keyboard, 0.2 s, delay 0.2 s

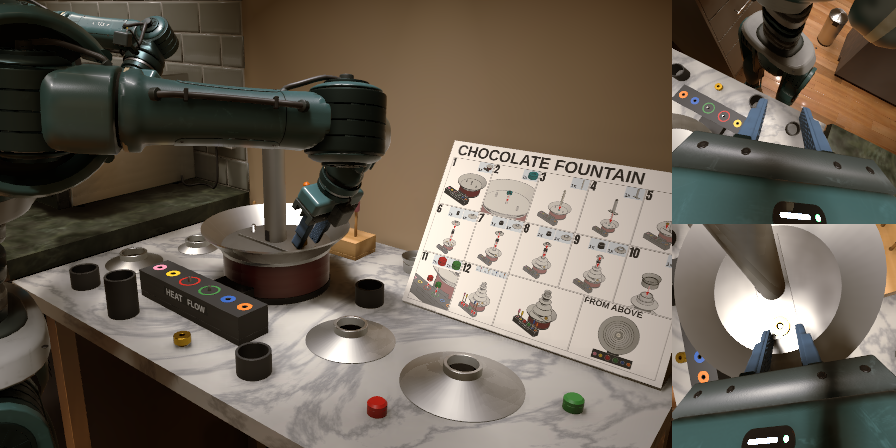R -47 381 1034, -39 84 37, 69 0 72, 32. L -383 200 1050, -29 71 -65, -91 0 41, 46. Base. Camera 487, 0 32 95, 100 -1 0

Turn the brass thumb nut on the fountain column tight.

R> a9 r1 s7
